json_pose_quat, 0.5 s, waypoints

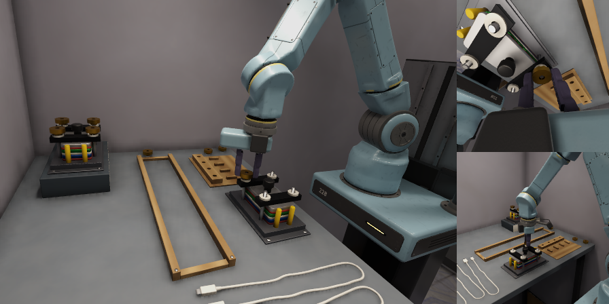R 482 15 87, 0 0 -100, 88 -47 0, 27. Camera 769 461 318, -42 -84 -34, -91 41 11
{"arm": {"position": [0.482, 0.015, 0.087], "rotation": [0.002, -0.857, -0.516, 0.001], "gripper": 0.027}}

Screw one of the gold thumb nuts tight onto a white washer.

{"arm": {"position": [0.495, 0.021, 0.087], "rotation": [-0.001, -1.000, 0.023, 0.002], "gripper": 0.018}}
